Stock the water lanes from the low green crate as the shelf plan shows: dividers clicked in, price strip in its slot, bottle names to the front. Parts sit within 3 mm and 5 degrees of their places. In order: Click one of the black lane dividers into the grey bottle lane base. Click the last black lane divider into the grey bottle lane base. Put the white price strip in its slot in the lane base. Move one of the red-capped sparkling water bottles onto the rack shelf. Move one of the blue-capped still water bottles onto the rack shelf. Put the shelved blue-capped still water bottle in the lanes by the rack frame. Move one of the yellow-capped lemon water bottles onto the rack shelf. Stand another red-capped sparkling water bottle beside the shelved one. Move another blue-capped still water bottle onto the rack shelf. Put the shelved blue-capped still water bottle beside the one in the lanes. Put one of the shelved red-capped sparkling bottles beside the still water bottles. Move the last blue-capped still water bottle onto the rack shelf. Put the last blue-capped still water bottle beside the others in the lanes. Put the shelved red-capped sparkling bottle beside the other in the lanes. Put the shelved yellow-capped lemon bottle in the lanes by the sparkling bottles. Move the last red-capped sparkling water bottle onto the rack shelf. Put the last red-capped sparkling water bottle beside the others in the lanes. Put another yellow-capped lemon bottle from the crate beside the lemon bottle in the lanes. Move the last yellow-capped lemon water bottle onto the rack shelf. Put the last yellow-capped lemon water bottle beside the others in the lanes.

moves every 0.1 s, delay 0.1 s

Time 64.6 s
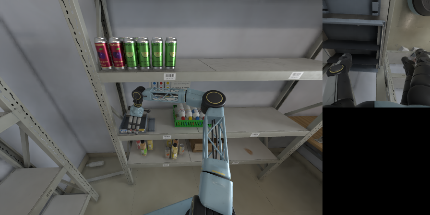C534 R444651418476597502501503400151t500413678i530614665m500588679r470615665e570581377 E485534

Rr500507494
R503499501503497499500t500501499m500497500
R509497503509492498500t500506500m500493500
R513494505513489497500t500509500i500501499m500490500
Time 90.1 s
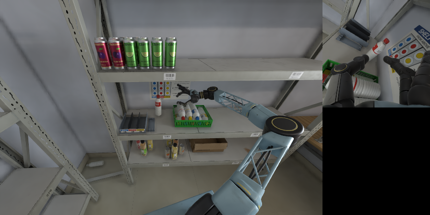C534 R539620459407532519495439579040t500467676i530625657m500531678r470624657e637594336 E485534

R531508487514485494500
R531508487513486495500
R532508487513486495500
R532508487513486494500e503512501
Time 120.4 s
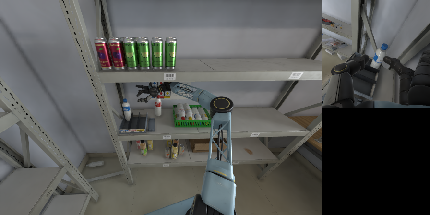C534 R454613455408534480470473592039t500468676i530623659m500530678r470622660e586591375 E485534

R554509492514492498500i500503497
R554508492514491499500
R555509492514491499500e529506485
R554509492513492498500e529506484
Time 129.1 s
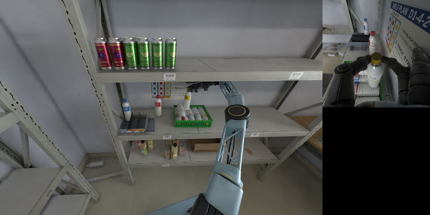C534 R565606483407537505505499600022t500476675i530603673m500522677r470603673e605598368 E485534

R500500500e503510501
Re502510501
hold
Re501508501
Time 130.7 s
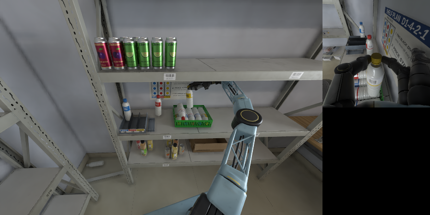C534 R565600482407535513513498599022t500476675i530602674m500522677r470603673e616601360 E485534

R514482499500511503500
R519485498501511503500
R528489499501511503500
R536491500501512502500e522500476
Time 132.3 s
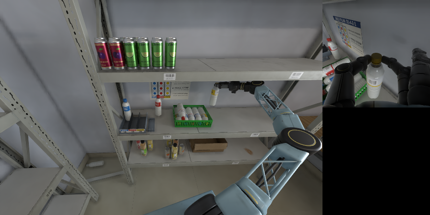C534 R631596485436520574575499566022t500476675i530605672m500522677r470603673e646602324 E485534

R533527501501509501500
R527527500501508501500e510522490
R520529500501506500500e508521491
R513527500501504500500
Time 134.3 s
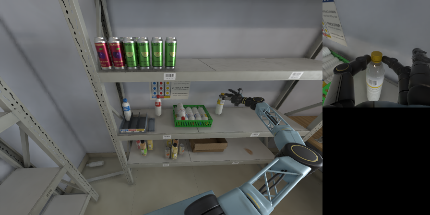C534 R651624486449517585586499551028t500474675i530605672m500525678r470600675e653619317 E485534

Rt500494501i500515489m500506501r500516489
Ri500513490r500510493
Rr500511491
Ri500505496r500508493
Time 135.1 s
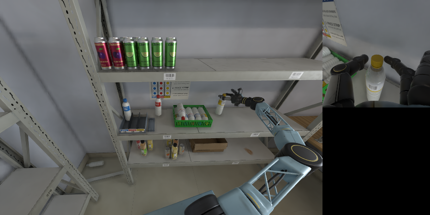C534 R651624486449518584586499551043t500466676i530624658m500532678r470623658e653619317 E485534

hold
hold
hold
hold
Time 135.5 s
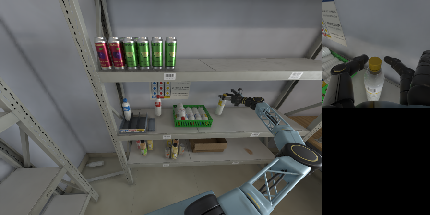C534 R651624486449518584586499551043t500466676i530623659m500532678r470624657e653619317 E485534

hold
hold
hold
hold
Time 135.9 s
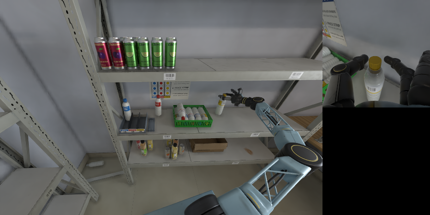C534 R651624486449518584586499551043t500466676i530623659m500532678r470624657e653619317 E485534

R500496499
R502480496496500497500
R503464493492499494500t500501500m500498500
R494462488495496492500t500503499i500501499m500496499r500499501
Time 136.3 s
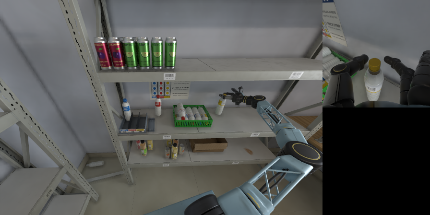C534 R651619485450521584586499552043t500466676i530623659m500532678r470624657e652616317 E485534

R483478486499492491500t500501500i500502498m500499500r500501500e498482497
R476495485505488491500e503502493
R471503484509486491500m500501500e506513493
R468508484510484492500i500503497r500499501e505520496
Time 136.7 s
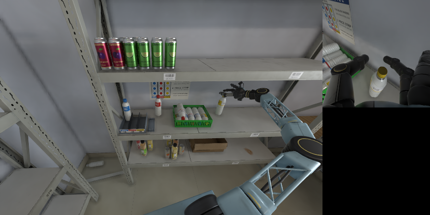C534 R644612479443527578578487561040t500467676i530622659m500531678r470626656e651606316 E485534

R470509485510484492500e504523500
R471508486510484492500
R471508486510484493500
R472507486510484493500
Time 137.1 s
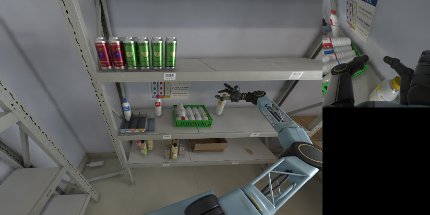C534 R631615473431525568561469573041t500467676i530622659m500531678r470625657e653614314 E485534

R473507487511484493500
R473507487511484492500
R473507488510484492500
R473506488510484492500
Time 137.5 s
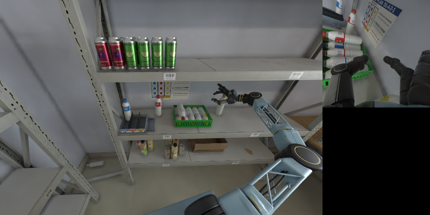C534 R621618468421523557543454578041t500467676i530622659m500531678r470625657e653620316 E485534

R473507488510484492500e495511513
R474507488510484492500
R474506488510484492500
R473506488510484492500
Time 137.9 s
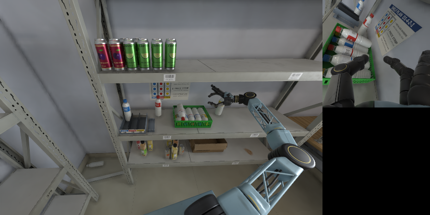C534 R609622462413527541516437576041t500467676i530622659m500531678r470625657e651625321 E485534

R474505488509484492500
R474506488509484492500
R473506489510484492500e492501513
R473506488510484492500e492501512
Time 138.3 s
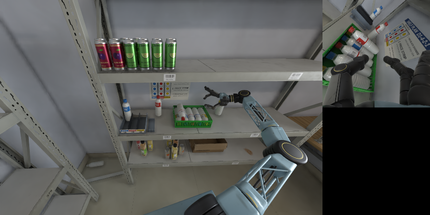C534 R598625457409532525492426567041t500467676i530622659m500531678r470625657e649625326 E485534

R473506488510484492500e492499512
R473505487510485492500e493499513
R473504487510485492500
R471506487510485492500
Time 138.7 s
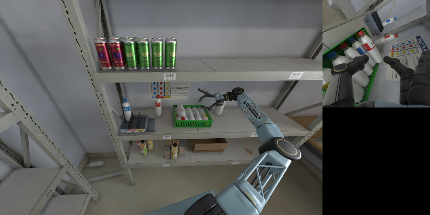C534 R587626451409540511470419551041t500467676i530622659m500531678r470625657e646624331 E485534

R471506487510484492500
R471507486510484492500
R469507486510485492500
R468506485510485492500e494495509
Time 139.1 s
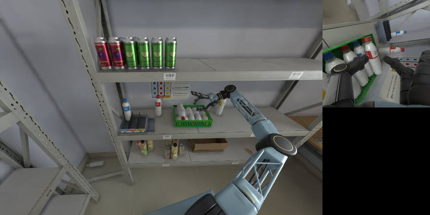C534 R575629446413550498452418530041t500467676i530622659m500531678r470625657e644622334 E485534

R468506484510485492500e494496509
R466507483510485492500e494496509
R467507484509486492500
R478503489506491495500
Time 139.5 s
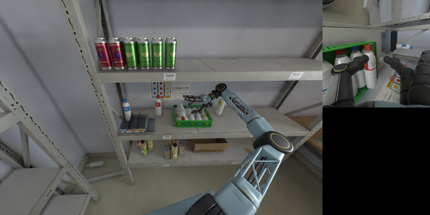C534 R562633439421561488438421506041t500467676i530622659m500531678r470625657e642620337 E485534

R492501496502496498500
hold
hold
R496513500500500502500
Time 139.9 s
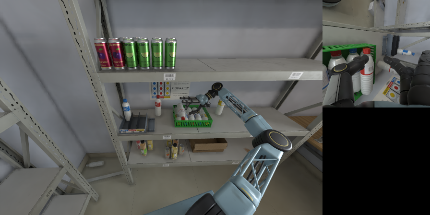C534 R558634437424564486436423500041t500467676i530622659m500531678r470625657e640619339 E485534

R494526500500500503500
R492534500500500504500e503528499
R492532499500499504500e502529499
R491529499500499503500
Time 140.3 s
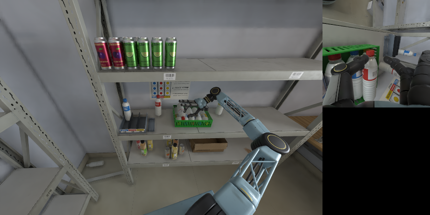C534 R556643437422560485439421500041t500467676i530622659m500531678r470625657e641624339 E485534

R490524499500500502500
R488518499
R489512499
R492506500
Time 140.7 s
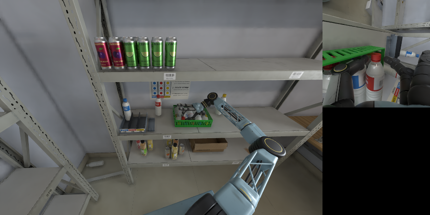C534 R551652437420558485441419500041t500467676i530622659m500531678r470625657e641632339 E485534

hold
hold
Rt500502500i500503498m500499500
Rt500505500m500495500
Rt500509500m500492500
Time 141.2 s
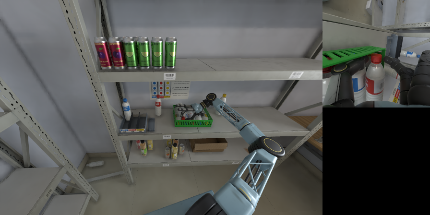C534 R550653437420558485441419500040t500467676i530623659m500531678r470625657e641633339 E485534

Rt500511500m500489500
Rt500508500m500493500
Rt500508497i500498502m500488496r500498502
Rt500518492i500493506m500471487r500495504
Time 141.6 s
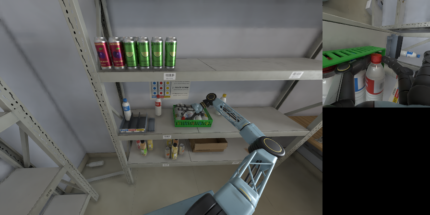C534 R550653437420558485441419500026t500475676i530624657m500524679r470625657e641633339 E485534

Rt500529486m500457476r500493506
R500498500500501501500t500529486i500492506m500457476r500493506
R501488499498505502500t500530486i500492506m500456476r500492506
R501477498496511502500i500492506r500492506e511493485
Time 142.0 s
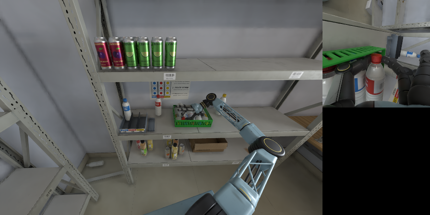C534 R550653437420558485441419500023t500476675i530619662m500522677r470620661e641633339 E485534

R501471497496516503500i500492505r500492506e516494477
R501472496497518505500i500492505r500492505e518494471
R501474497497518505500i500492505r500493505e518493469
R501474497497518505500i500492505r500497502
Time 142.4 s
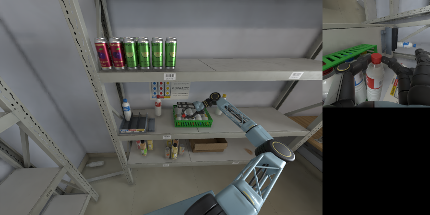C534 R550644436416554499446417515022t500476675i530608669m500522677r470610669e647630331 E485534

R500475498495517504500i500492505r500497502
R501475499493515504500i500493503r500501499
R500475505489511505500
R501475511486508507500
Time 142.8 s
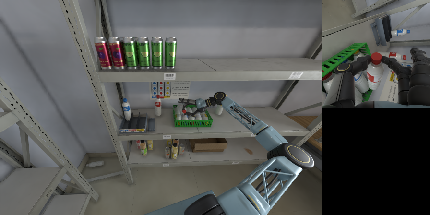C534 R550633436415551515456416533022t500476675i530599675m500522677r470603674e651623321 E485534

R501476513484506509500i500498501
R501477511483505509500e493494512
R500478510483505508500e492494514
R500479513484506507500
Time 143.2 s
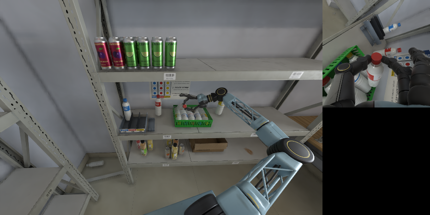C534 R551624440411544513469422555022t500476675i530596676m500522677r470603673e649618325 E485534

R500481516484507506500
R500482519484507506500
R499484522484508506500
R499485525483508505500
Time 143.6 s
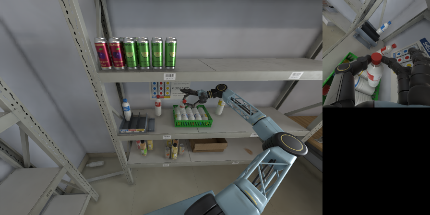C534 R551616447408539511482436574022t500476675i530595676m500522677r470603673e645614331 E485534

R500486528483507503500
R499487532483506502500
R499489534482506502500e474488530
R499491535482506502500e471491533
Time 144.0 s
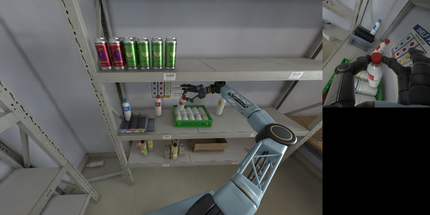C534 R550610458407536510493455589022t500476675i530595676m500522677r470603673e638607340 E485534

R499493534483505501500
R499495532484505500500
R499497529485504499500
R499498526487504499500
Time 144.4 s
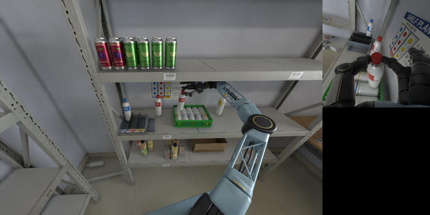C534 R550606470407536508499476597022t500476675i530595676m500522677r470603673e625604354 E485534

R499499523489504499500
R499500519490504500500
R499500512494502500500
hold
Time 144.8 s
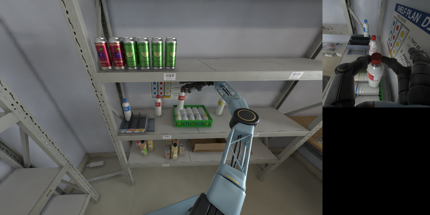C534 R550606482407537506505497600022t500477675i530595676m500522677r470603673e612602364 E485534

hold
R499500500
hold
hold
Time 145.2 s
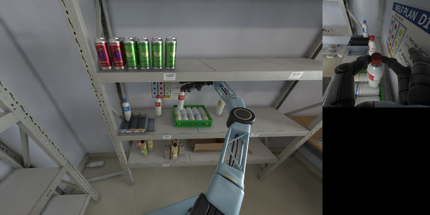C534 R550606483407537505505499600022t500477675i530595676m500522677r470602674e610602366 E485534

R500497500500501500500
R500494499500503501500
R498492496501503502500
R497490492501504502500
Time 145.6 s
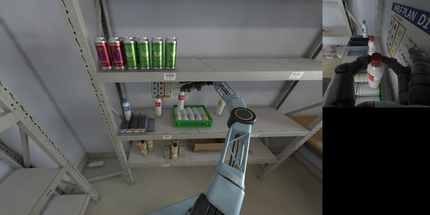C534 R550605483407537507507499600022t500476675i530595676m500522677r470601674e611602364 E485534

R494488488501506502500
R492485483500508503500e533495470
R488485475501508504500e537495464
R483489469501507504500
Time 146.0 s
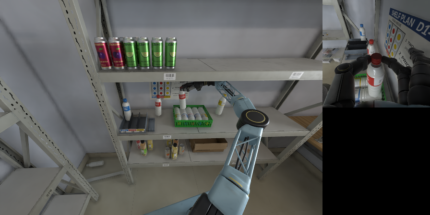C534 R547601479407534514515499599022t500476675i530595676m500522677r470603674e621599355 E485534

R479491463501507504500
R476491460500508504500
R475493457500508503500
R473495456501507503500
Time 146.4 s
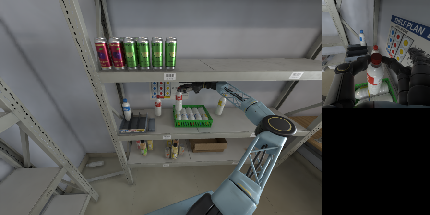C534 R539598465407529525525499597022t500476675i530595676m500522677r470603674e635596338 E485534

R473498461501506503500e519494466
R474500470500506502500e512493475
R476500481500506502500
R478499490501506502500
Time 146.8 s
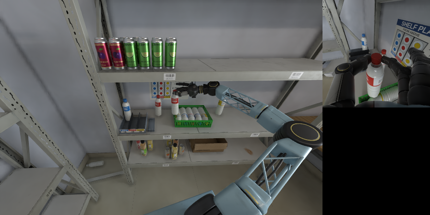C534 R529597452409525533534499594022t500476675i530595676m500522677r470603674e643592324 E485534

R482500505501506502500
R485501519501507502500
R487503530501507502500
R488505535501506502500
